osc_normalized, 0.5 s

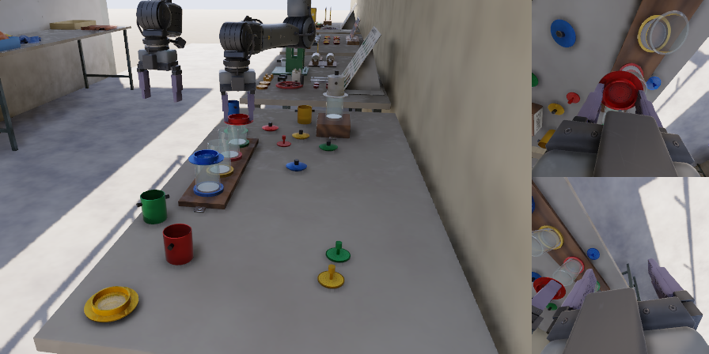R 463 6 186, 0 0 -100, 0 -100 0, 94. L 407 213 137, -1 0 -100, 49 -87 -1, 58. Base. Camera 1436 741 469, -84 -36 -41, -40 92 0

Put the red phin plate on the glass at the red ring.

[0.000, 0.000, 0.000, 0.000, 0.000, 0.000, -1.00, 0.059, -0.152, -0.039, 0.000, 0.000, 0.000, -0.10, 0.000, 0.000, 0.000]
